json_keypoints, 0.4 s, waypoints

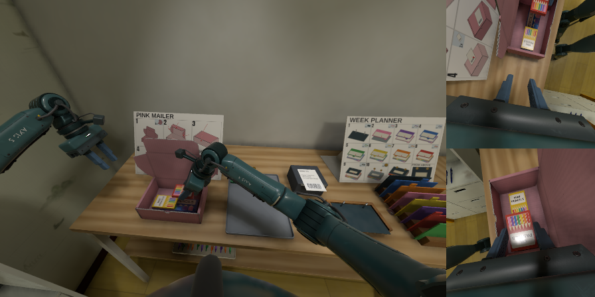R 477 106 110, 9 54 -84, 99 -16 1, 51. L 536 356 208, -5 -34 -94, -99 16 0, 32. Base. Head -4 38. Camera 116 -6 571, 79 -6 -61, -7 -100 0
{"right": {"points": [465.8, 40.7, 210.0, 442.0, 111.4, 109.5, 512.1, 99.9, 110.0]}, "left": {"points": [542.9, 397.4, 320.1, 510.8, 360.3, 207.6, 562.1, 351.9, 207.7]}, "base": [0.0, 0.0, 0.000], "head": [-0.073, 0.659]}

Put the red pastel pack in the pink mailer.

{"right": {"points": [466.5, 41.2, 182.3, 446.0, 111.3, 81.9, 509.5, 101.0, 82.3]}, "base": [-0.2, 0.1, 0.000]}
